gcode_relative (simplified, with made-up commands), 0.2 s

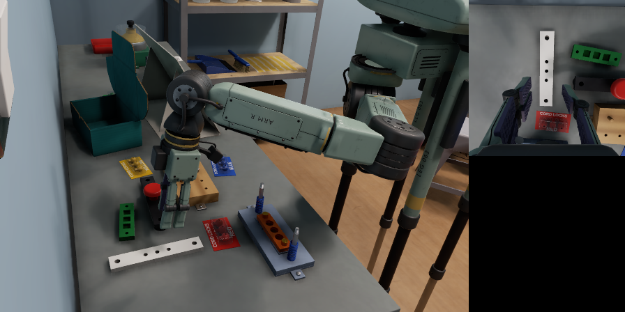R 790 156 108, 18 4 -98, 5 -100 -3, 50. Base. Camera 920 764 611, -34 -79 -51, -93 35 7

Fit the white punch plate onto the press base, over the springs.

G91 G1 X16.4 Y3.0 Z-23.0 A-1.7 B6.2 C-0.4 S50.1
